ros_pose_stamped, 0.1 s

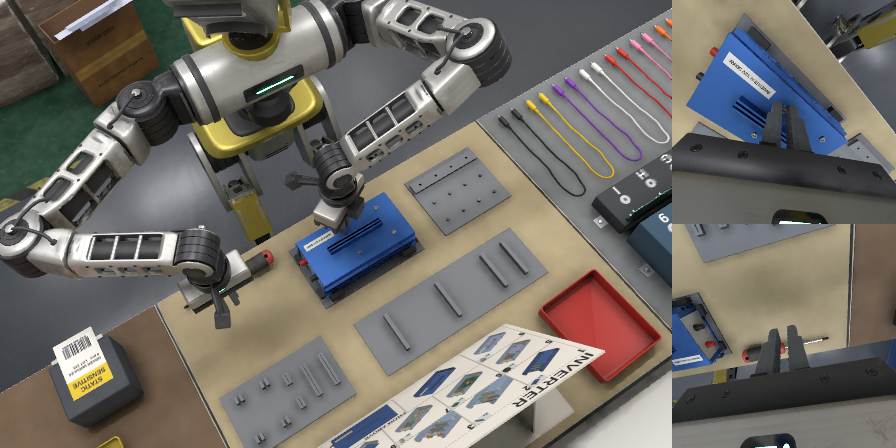R 368 -250 120, 0 0 -100, 5 -100 0, 11. L 316 10 77, 0 0 -100, -54 84 0, 8. Base. Camera 835 -209 1155, -43 17 -89, 48 87 -7
right_pose: {position: {x: 0.3681, y: -0.2500, z: 0.1203}, orientation: {x: -1.000, y: -0.024, z: 0.000, w: 0.001}}
right_gripper: {position: 0.0108}
left_pose: {position: {x: 0.3159, y: 0.0095, z: 0.0771}, orientation: {x: 0.281, y: -0.960, z: 0.002, w: 0.000}}
left_gripper: {position: 0.0078}
base: {forward: 0.0000, left: 0.0000, turn_left: 0.000}

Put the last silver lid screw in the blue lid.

right_pose: {position: {x: 0.3683, y: -0.2498, z: 0.1200}, orientation: {x: -1.000, y: -0.024, z: 0.000, w: 0.001}}
left_pose: {position: {x: 0.3159, y: 0.0094, z: 0.0760}, orientation: {x: 0.282, y: -0.959, z: 0.001, w: 0.000}}
left_gripper: {position: 0.0002}
